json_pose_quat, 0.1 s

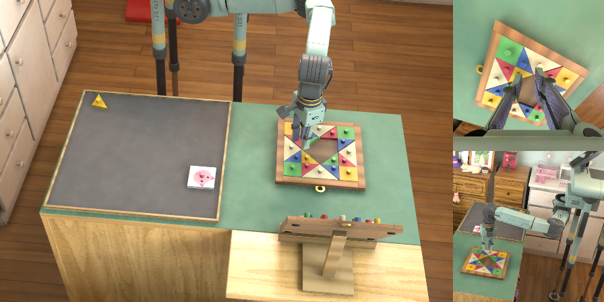R 649 347 818, 1 1 -100, -90 -44 -1, 24. Base. Camera 1782 208 2022, -66 -4 -75, -9 100 3
{"arm": {"position": [0.649, 0.347, 0.818], "rotation": [0.007, -0.848, 0.530, 0.000], "gripper": 0.024}, "base": [0.000, 0.000, 0.000]}

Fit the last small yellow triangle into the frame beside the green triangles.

{"arm": {"position": [0.635, 0.283, 0.818], "rotation": [-0.001, -0.809, 0.588, -0.001]}}
